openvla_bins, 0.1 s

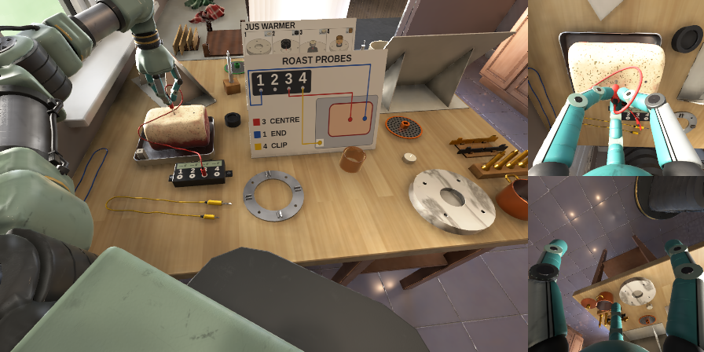R 521 168 241, 0 63 78, -64 -60 48, 142, tips 0 -82 147, 71 41 147, -71 41 147. L -284 -232 687, 0 62 78, 79 -48 39, 6, tips 0 11 146, 11 -6 146, -9 -5 146. Base. Head 25 51. Camera 1417, 0 -63 -78

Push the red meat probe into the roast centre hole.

128 128 128 128 128 128 255 128 128 128 128 128 128 128 128 128 128 128 128 128 128 128 29 128 128 128 128 128 128 128 128 128 128 128 128 128 128
